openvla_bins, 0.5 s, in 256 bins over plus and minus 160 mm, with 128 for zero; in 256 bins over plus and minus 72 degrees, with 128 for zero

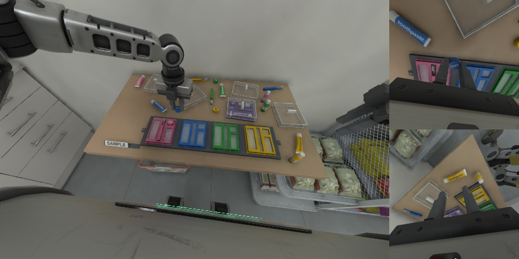R 413 -12 359, -15 47 87, -53 71 -47, 36. L -66 -87 508, -1 55 83, 97 19 -11, 23. Base. Head 7 56. Camera 430, 0 -55 -83

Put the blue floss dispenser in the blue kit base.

128 128 128 128 128 128 84 196 168 116 128 149 158 48 128 128 128 128 128
